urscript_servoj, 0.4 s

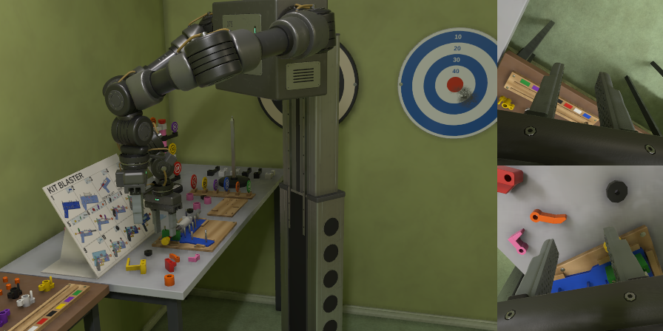R joints 61 12 -117 92 -58 -29 142, 362 -109 85, 0 0 -100, 45 -89 0, 49. L joints 84 23 -109 84 -69 -3 127, 551 198 261, 0 0 -100, 42 91 0, 35. Torso joints 931. Base. Camera 992 1447 716, -50 -83 -25, -85 52 -3
servoj([1.0683, 0.2167, -2.0334, 1.6135, -1.0127, -0.5110, 2.4748]) # right
rq_move(140) # right
servoj([1.4741, 0.4002, -1.8941, 1.4712, -1.1977, -0.0539, 2.2141]) # left
rq_move(175) # left
set_torso([0.931])
set_base([0.000, 0.000, 0.0000])

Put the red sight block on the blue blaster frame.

servoj([0.9841, -0.0026, -1.8676, 1.2712, -1.1114, -0.4790, 2.8050]) # right
servoj([1.4723, 0.3959, -1.8948, 1.4688, -1.1993, -0.0542, 2.2164]) # left
set_torso([0.932])
set_base([0.000, 0.000, 0.0003])
